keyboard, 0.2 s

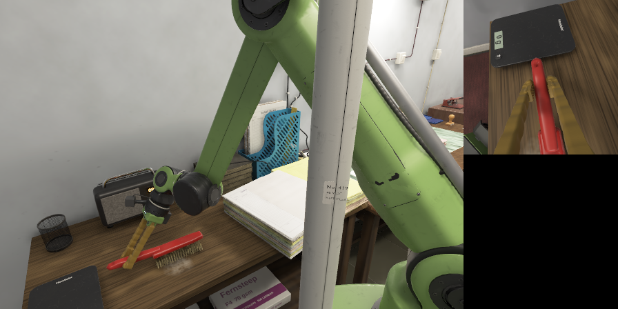R -322 564 591, -53 79 -31, -50 0 86, 21. Camera 632, -2 40 92, 100 5 0

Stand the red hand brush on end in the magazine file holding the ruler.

> d1 r5 w1 x20
